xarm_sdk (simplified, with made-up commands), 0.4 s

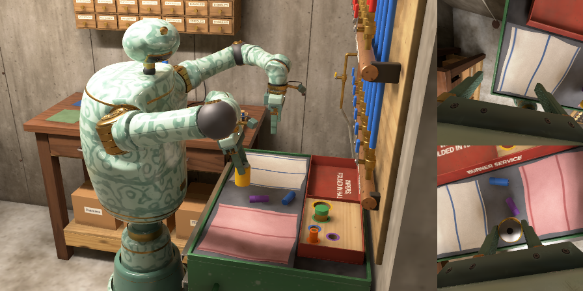R 359 -43 114, 35 0 -94, 0 -100 0, 47. L 422 261 141, 0 0 -100, 0 -100 0, 110. Base. Camera 587 -1311 771, -21 89 -41, 97 23 -1
right.set_servo_cartesian([359.2, -42.9, 114.4, 180.0, -20.5, -0.3])
right.set_gripper_position(361)
left.set_servo_cartesian([421.9, 261.0, 140.6, -179.9, -0.2, 0.0])
left.set_gripper_position(850)
base.move(0.0, 0.0, 0.0)

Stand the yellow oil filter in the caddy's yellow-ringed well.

right.set_servo_cartesian([450.6, -59.5, 125.8, 180.0, -20.5, -0.3])
right.set_gripper_position(348)
left.set_servo_cartesian([422.5, 260.6, 140.0, -179.9, -0.2, 0.0])
base.move(0.0, 0.1, 0.0)
